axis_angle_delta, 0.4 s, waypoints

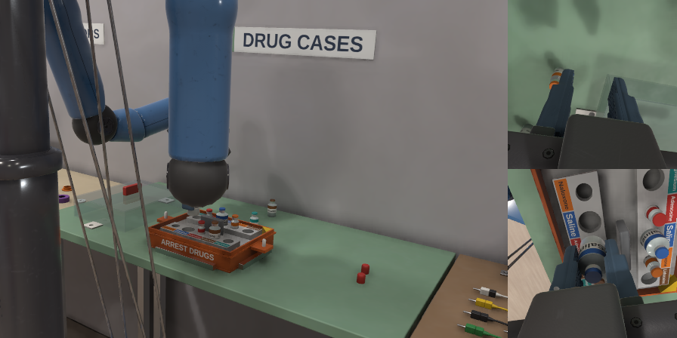R 281 -19 112, 0 -1 -100, 100 10 0, 27. L 504 170 85, 0 -1 -100, -100 -10 0, 38. Base. Camera -490 -747 449, 78 58 -23, 60 -80 5

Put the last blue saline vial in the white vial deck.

right position: -0.2 1.3 -3.0; rotation: 0.81 0.48 -0.34 0.3; gripper: 2.1
left position: 3.6 3.5 -1.4; rotation: 0.79 -0.62 0.01 0.8
base: 0.0 0.0 0.0
